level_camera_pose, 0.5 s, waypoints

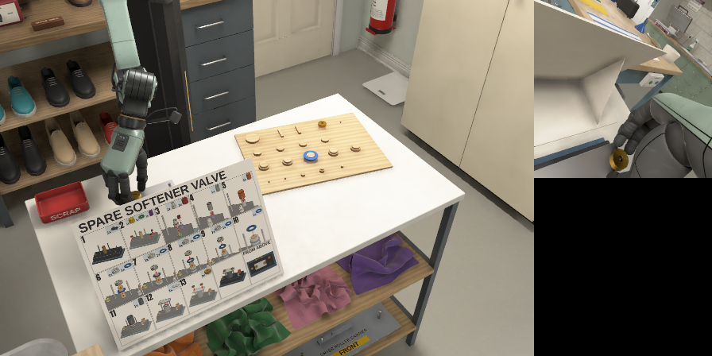R -335 886 957, 1 100 0, -40 0 -92, 34, tips 19 29 148, 31 83 150, 8 83 150, -13 48 79. Base. Camera 1042, -1 66 75, 100 1 0
R416722489501600500460500408034t500500500i500500500m500500500r500500500 B500500500

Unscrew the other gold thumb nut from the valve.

R416722489500600500436500423007t500507500i500491500m500491500r500500499
